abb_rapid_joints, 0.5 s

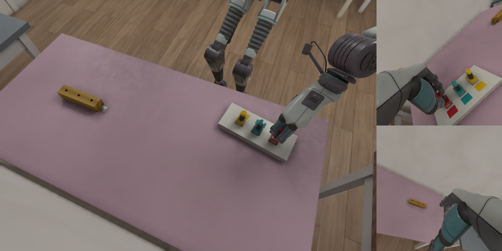R joints 105 64 -40 124 -106 102 -132, 625 -309 409, 0 0 -100, 100 0 0, 119, tips 21 -14 152, 30 130 154, 6 130 155. L joints 134 87 -120 122 56 -44 42, 630 440 84, 5 1 -100, -99 11 -5, 6, tips 22 -43 152, 33 -72 154, 8 -69 153. Torso joints 407. Camera 1023 396 648, -37 -29 -88, -60 80 -1
T_ROB_R: MoveAbsJ [105.1,64.1,-40.1,123.5,-106.1,101.9,-131.6], vmax, fine, tool0;
T_ROB_R: g_MoveTo 119.0;
T_ROB_R: Set_thumb [21.3,-13.6,151.9];
T_ROB_R: Set_index [29.9,129.6,153.6];
T_ROB_R: Set_middle [5.7,130.3,154.5];
T_ROB_L: MoveAbsJ [134.3,87.3,-119.6,121.6,55.7,-44.3,42.4], vmax, fine, tool0;
T_ROB_L: g_MoveTo 6.5;
T_ROB_L: Set_thumb [21.9,-43.5,152.4];
T_ROB_L: Set_index [33.5,-71.6,154.1];
T_ROB_L: Set_middle [8.4,-69.1,153.5];
Set_torso [406.7];

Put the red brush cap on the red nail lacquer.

T_ROB_R: MoveAbsJ [105.1,64.0,-40.2,123.5,-106.2,102.0,-131.6], vmax, fine, tool0;
T_ROB_R: Set_thumb [21.2,-13.5,151.9];
T_ROB_L: MoveAbsJ [132.3,86.7,-117.1,111.9,96.9,-37.1,-18.6], vmax, fine, tool0;
T_ROB_L: g_MoveTo 0.0;
T_ROB_L: Set_thumb [24.4,-60.0,146.7];
T_ROB_L: Set_index [31.7,-62.3,151.3];
T_ROB_L: Set_middle [8.1,-63.0,150.3];
